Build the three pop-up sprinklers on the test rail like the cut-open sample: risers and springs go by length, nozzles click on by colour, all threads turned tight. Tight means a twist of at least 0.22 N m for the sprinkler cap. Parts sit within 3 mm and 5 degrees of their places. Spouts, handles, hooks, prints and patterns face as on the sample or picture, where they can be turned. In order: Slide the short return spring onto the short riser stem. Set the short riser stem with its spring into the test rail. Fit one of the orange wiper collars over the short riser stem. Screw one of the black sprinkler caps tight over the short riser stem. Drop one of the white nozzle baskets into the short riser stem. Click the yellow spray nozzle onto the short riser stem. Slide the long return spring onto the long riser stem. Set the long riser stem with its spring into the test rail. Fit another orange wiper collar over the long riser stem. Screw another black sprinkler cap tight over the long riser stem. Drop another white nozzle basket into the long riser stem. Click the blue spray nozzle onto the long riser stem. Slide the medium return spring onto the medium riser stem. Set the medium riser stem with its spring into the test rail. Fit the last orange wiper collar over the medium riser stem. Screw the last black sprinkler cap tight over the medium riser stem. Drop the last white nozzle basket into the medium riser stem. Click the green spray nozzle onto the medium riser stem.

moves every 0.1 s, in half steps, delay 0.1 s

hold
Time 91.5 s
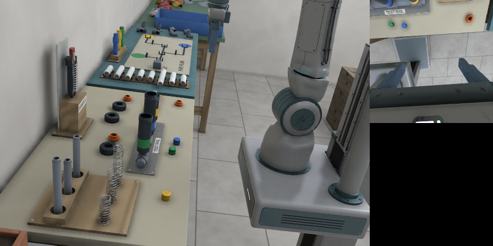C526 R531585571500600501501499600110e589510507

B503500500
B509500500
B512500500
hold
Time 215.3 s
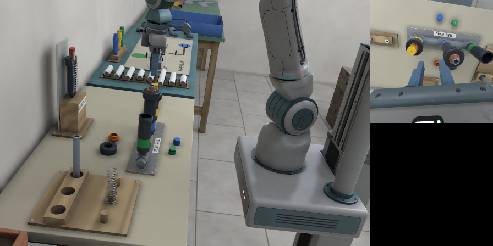C526 R486606548500600500525500403029e550517497

R499528577500460500500
R501528575500462500500
R499528574502462501500
R499528574502460501500
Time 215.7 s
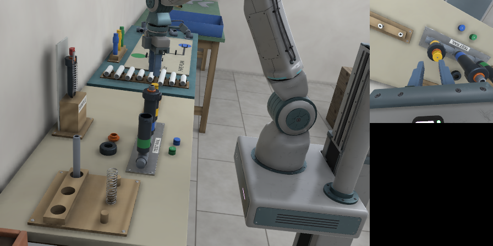C526 R485612565500600500552500415029e541521505

R499530574500462500500
R498530575500462500500
R498528575500460500500
R499528574502460501500
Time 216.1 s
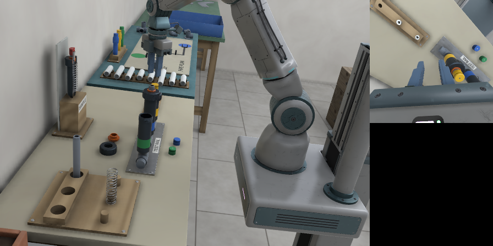C526 R485618581501600500575499433029e534528516

R499528574502462501500
R499530574500462500500
R501534572500462500500
R499540568502462501500
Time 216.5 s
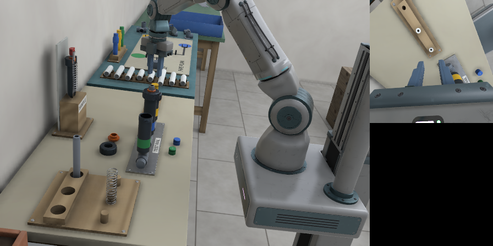C526 R484625597501600500590499457029e529535529

R498546562500462503500
R499556552500462500500
R501566541500462500500
R500572524502468501500
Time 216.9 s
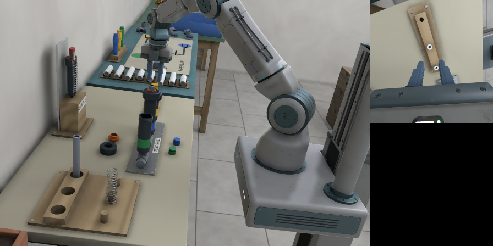C526 R484637608500600500599500485029e526544540

R501570511502474501500
R500558503500486500500
R500540500
R500520500
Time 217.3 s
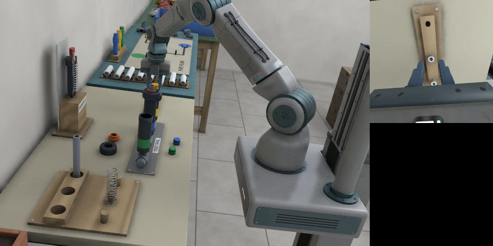C526 R484649610500600500600500497029e524549544

R501506498
hold
hold
R500510500
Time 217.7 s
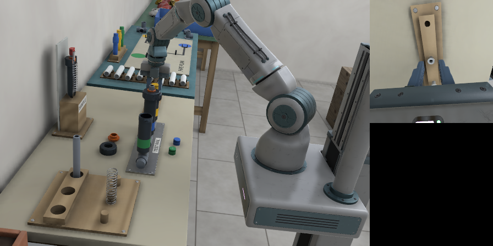C526 R484650610500600500600500496029e524549544

R502522501
R502524501
R502518501
R500508500
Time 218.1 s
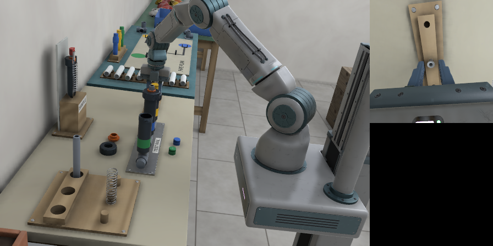C526 R484655610500600500600500496029e523551546

hold
R500500500500500500482
R500500500
hold
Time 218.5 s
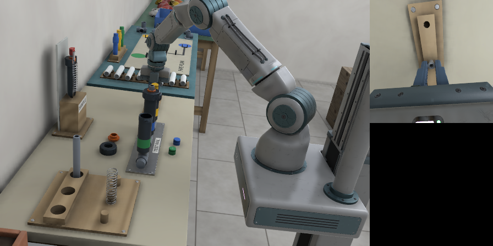C526 R484655610500600500600500496014e523552546

hold
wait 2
R500472497
R500444494500498500500
R499418486500494500500
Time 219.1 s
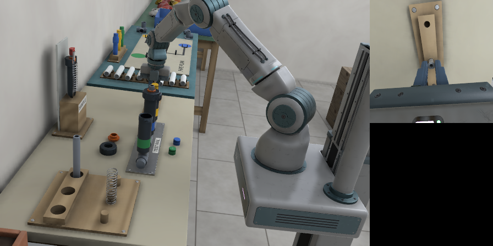C526 R484649610500600500600500497014e524549544

R500410476500490500500
R499410465500488500500
R501416453500486500500
R499424443500486500500
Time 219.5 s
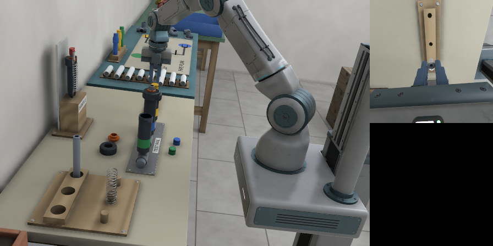C526 R484630602500600500600500505014e530537536

R500432433500488500500
R501438423498488499500
R502442416498486499500
R501448408498486499500
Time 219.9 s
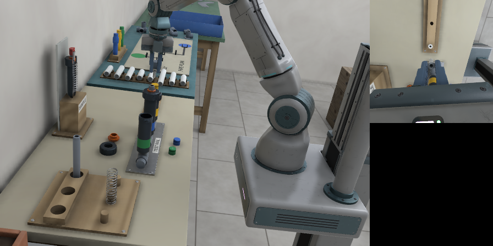C526 R484616586500600500599500515014e538527524

R501456402500488500500
R500462399500488500500
R500466399498486499500
R500468399498486499500
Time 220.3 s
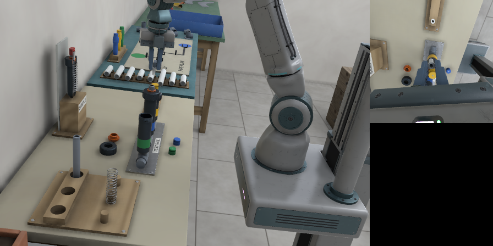C526 R485608565500600500597500525014e549519513

R502468398498486499500
R502468398500486500500
R500470399500486500500
R500478409498490499500
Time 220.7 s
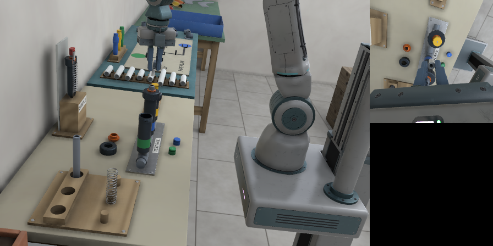C526 R486601543500600501594500535014e560514505

R501488423498494499500
R501500448
R501508466
R500508484
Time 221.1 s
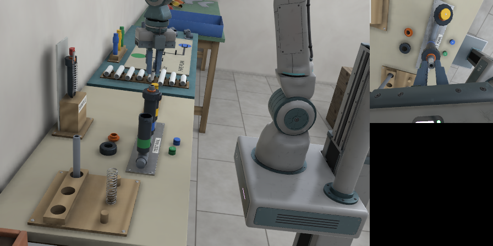C526 R486600531500600500593500537014e564512503

hold
R500500500
hold
R500502500500498500500
R502508501
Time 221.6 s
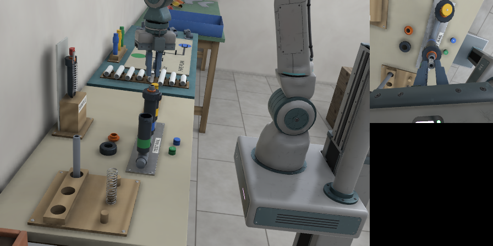C526 R486601530500600500593500537014e564512503

R504514501
R503516500
R503514500
R500520500
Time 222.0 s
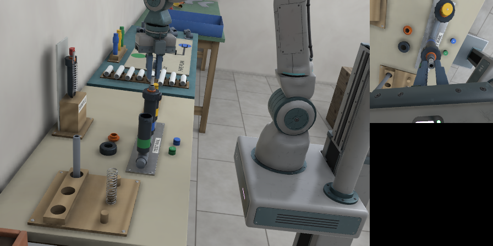C526 R487604530500600500593500538014e563513503

R500524500
R500526500
R500522500
R500514500
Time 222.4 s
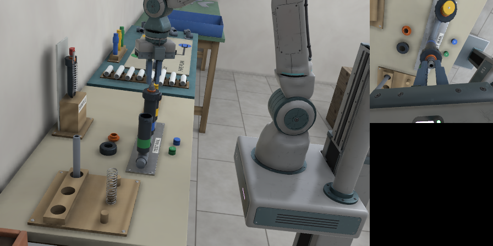C526 R487609530500600500593500538014e561513503

hold
hold
R500500500500500500500
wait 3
R500500500500500500510
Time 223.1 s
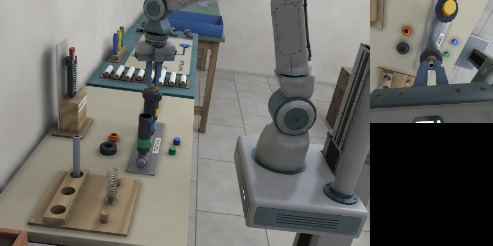C526 R487609530500600500593500538014e561513503

hold
hold
hold
R502492501
R506474502
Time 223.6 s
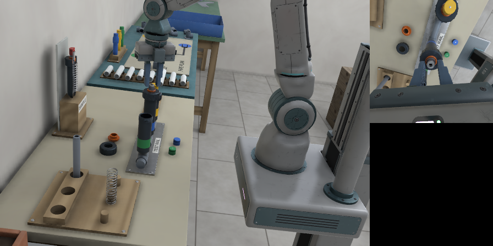C526 R487609530500600500593500538024e562513503

R523464507500500500514
R555474516
R578494523
R580514524
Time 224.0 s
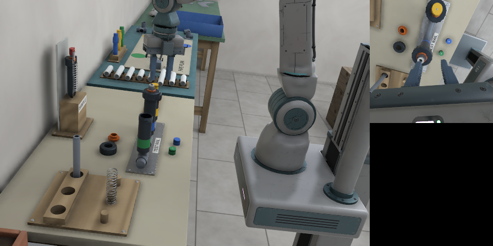C526 R497604533499600500593500538038e572511503

R568540520
R553568515
R540588511
R526602507
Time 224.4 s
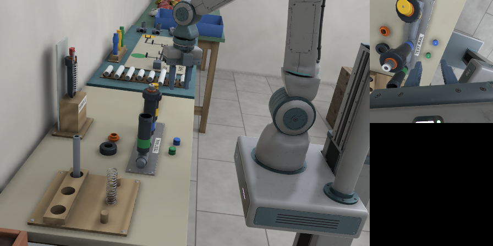C526 R509617537500600500593500538038e575510504

R514608505
R507610504
R504606501
R503596500501502498500
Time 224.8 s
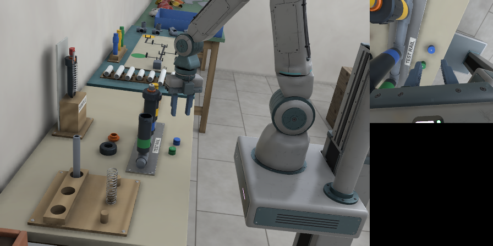C526 R511641538500600500592500538038e557514507

R502578501
R502556501
R502534501
hold
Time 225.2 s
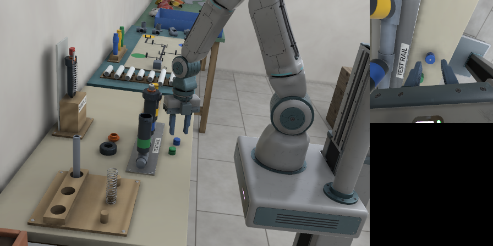C526 R511654538500600500593500537038e546520511

R500502500
hold
hold
R497518500
R497534500
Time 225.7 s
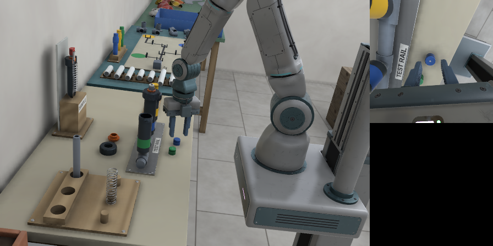C526 R511654538500600500593500537038e544520511

R497538500
R499528502
R500516500
hold
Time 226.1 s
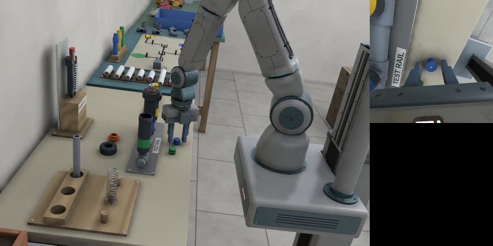C526 R510662538500600500593500537038e539524514

hold
R501500498500500500474
R500500500
hold
hold
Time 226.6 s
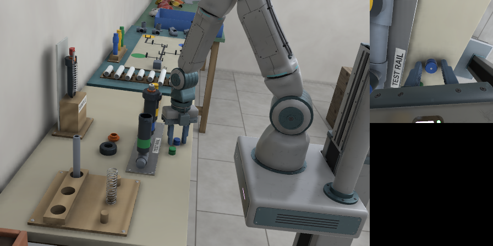C526 R510662538500600500593500537038e539524514

hold
hold
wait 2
R500472500500498500500
R500442500500494500500
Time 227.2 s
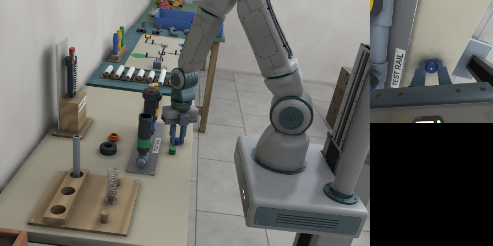C526 R510662538500600500593500537022e541523513

R497416497499488502500
R494402498499484502500
R491394498500482500500
R490394496500480500500
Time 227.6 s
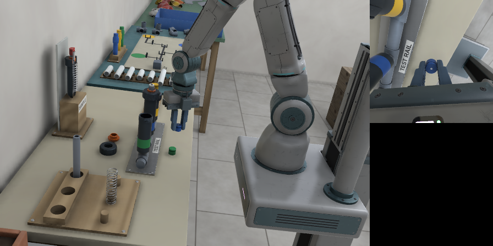C526 R510642538499600500589501546022e558514507

R483396495500480500500
R478398494498480499500
R471402491498480499500
R462408488500480500500
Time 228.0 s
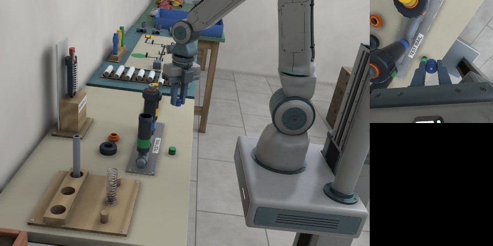C526 R506620537500600500581500559022e572511504

R449422485500482500500
R436436482500484500500
R431454479500484500500
R435472480500486500500
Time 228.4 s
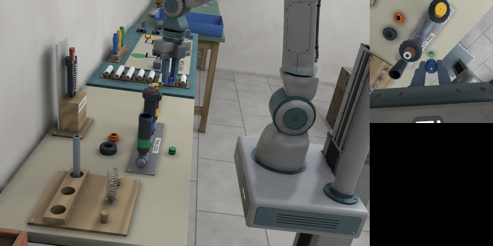C526 R495603533500600500573500569022e569511503

R454498486
R475516492
R491516498
hold
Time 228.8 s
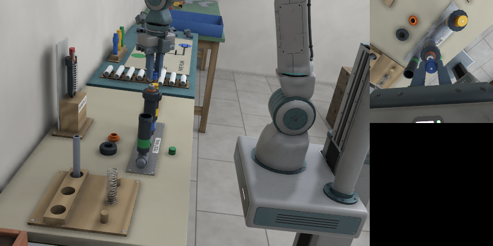C526 R487603530500600500569500572022e564512503

hold
hold
R502508501
R502518501
R500522500
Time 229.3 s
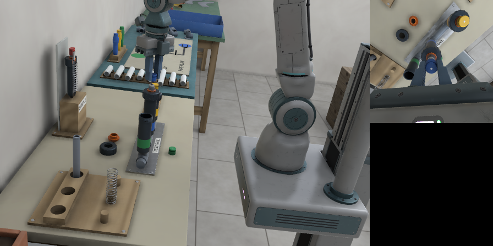C526 R487605530500600500570500572022e563513503

R500520500
R500520500
R500522500
R500524500
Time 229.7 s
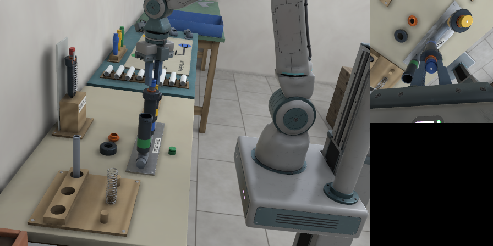C526 R487609530499600500570500572022e561513503

R502530501
R502528501
hold
hold
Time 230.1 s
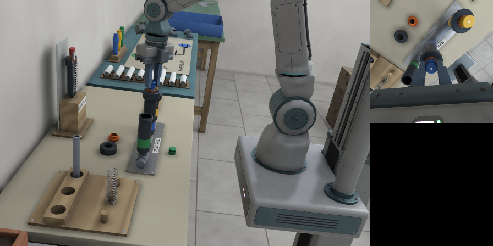C526 R486610530499600500569501572022e561513504

R502512501
R502502501
R502500501
hold
hold
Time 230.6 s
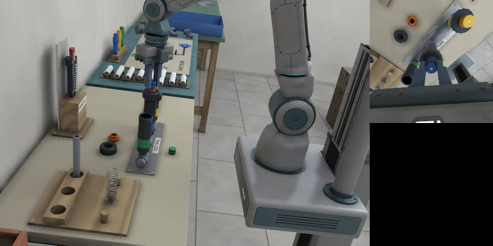C526 R486610530499600500569500572022e561513503

R500500500500500500511
hold
hold
hold
R500484500
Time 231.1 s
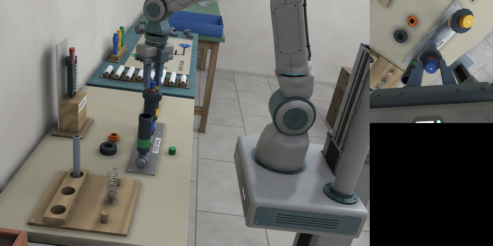C526 R487610530499600500569500572033e561513503

R500458500
R498446487500496500500
R494452468498492499500
R486474443498490499507
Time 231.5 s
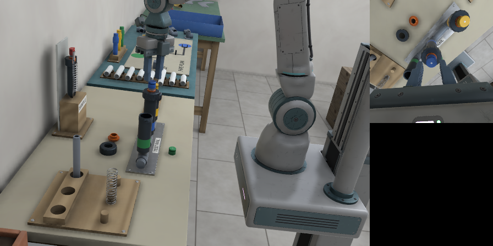C526 R486601528499600500568500573033e565512503

R482500418500488500500
R481522401501486498500
R480534395500484500500
R479542397500484500500
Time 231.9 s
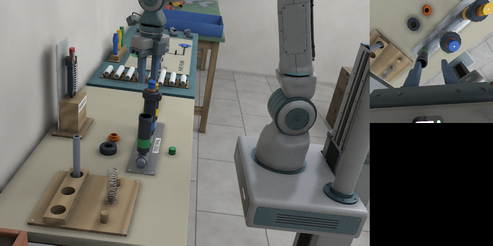C526 R483602510500600500561500579040e563512499

R479542397500486500500
R479542397500486500500
R477542395499484502500
R479542397499484502500
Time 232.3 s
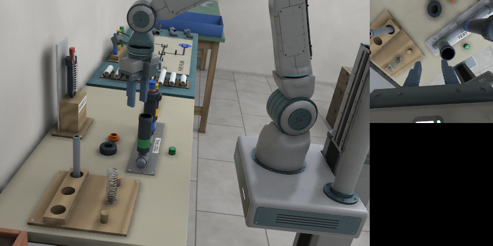C526 R479611488500600501551499586040e556515494

R479542397500484500500
R479542397500484500500
R480544398500484500500
R481546406499486502500
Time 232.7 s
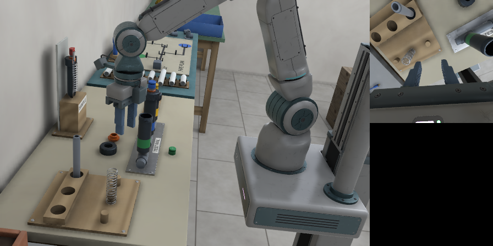C526 R474621465500600501541499591040e546520486

R483550422499490502500
R488548447498492499500
R494542473
R498528493499500502500
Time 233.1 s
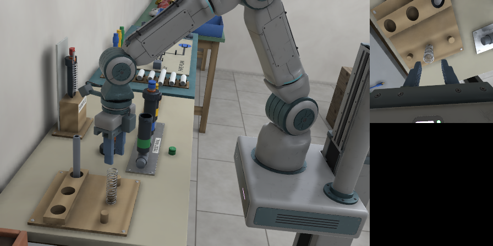C526 R472631450501600500534499594040e538525479

hold
R502502501
hold
hold
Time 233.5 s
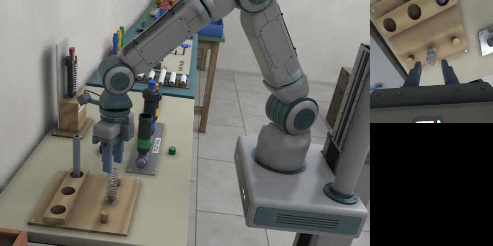C526 R472634450500600500534500594040e538526479

R500514503
R500530503
R500534503
R499526502
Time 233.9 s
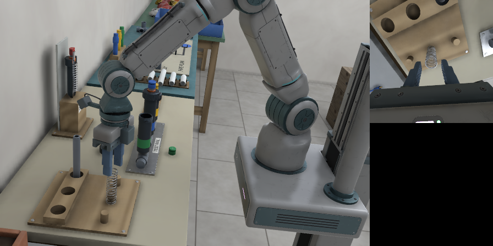C526 R472638450500600500534500594040e536527478

R500514500
R500504500
hold
R500498500500500500480
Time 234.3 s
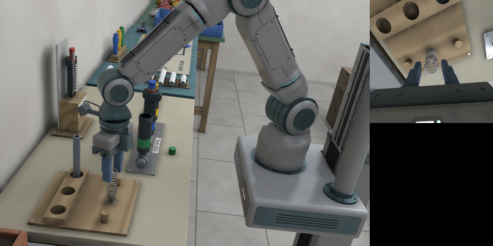C526 R471640450500600500534500594040e535528478

hold
R500500500
hold
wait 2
R500474500
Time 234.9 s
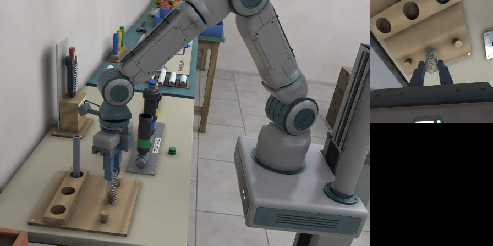C526 R471640450500600500534500594026e535528478

R499446502500498500500
R495420503500496500500
R486410509500494500500
R472410520500494500500
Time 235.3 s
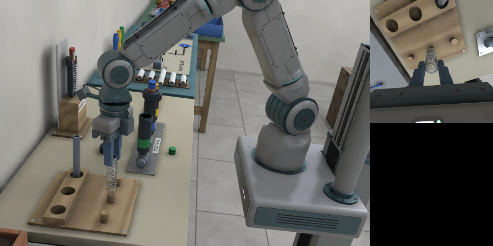C526 R470625451499600500532500595026e541524481

R460416531500494500500
R444426539500494500500
R436434545500494500500
R432442550500494500500
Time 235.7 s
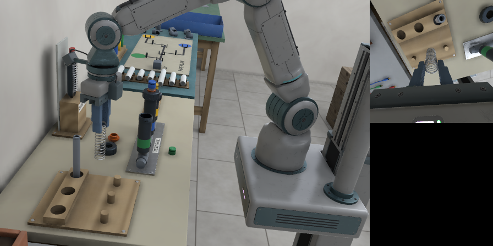C526 R459608459500600500528500596026e539524485

R431450551500494500500
R439460545500496500500
R451472537500496500500
R469492523
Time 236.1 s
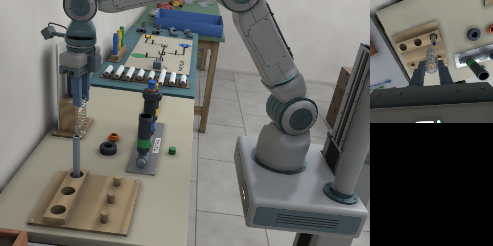C526 R446599468500600500524500597026e531529488

R484508512
R493510505
hold
hold
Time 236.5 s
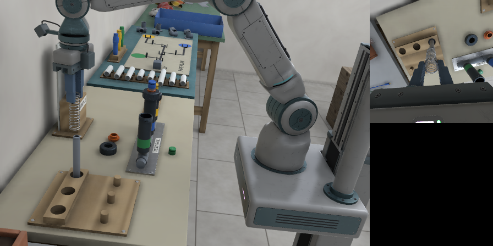C526 R444600470500600500524500597026e529530488

hold
R504514501
R507528504
R507536504
R504538501
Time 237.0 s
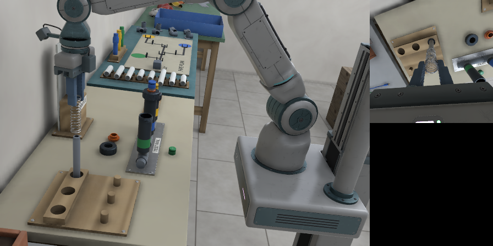C526 R445604470500600500524500597026e529530488

R500552500
R500570500
R500584500
R500586500
